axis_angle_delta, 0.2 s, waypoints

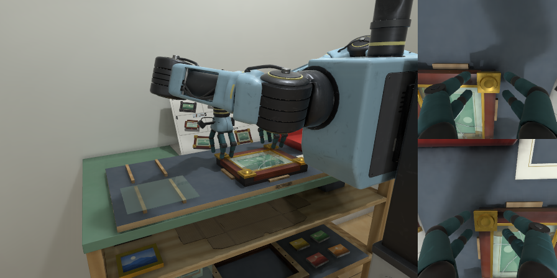R 504 -83 74, 0 -1 -100, -100 0 0, 54, tips 19 -35 131, 19 35 131, -19 35 131, -19 -35 131. L 504 138 73, -1 0 -100, 100 0 -1, 54, tips 19 35 131, 19 -35 131, -19 -35 131, -19 35 131. Base. Camera -309 548 416, 87 -38 -31, -41 -91 -2

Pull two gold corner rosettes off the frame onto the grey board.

right position: 0.0 0.0 -1.0; rotation: 0.85 0.53 -0.04 0.6; gripper: 5.4; thumb: 0.0 0.0 0.0; index: 0.0 0.0 0.0; middle: 0.0 0.0 0.0; ring: 0.0 0.0 0.0
left position: 0.0 -0.1 -1.0; rotation: 0.00 -1.00 -0.01 0.5; gripper: 5.5; thumb: 0.0 0.0 -0.1; index: 0.0 -0.1 0.0; middle: 0.0 -0.1 0.0; ring: 0.0 0.1 0.0
base: 0.0 0.0 0.0
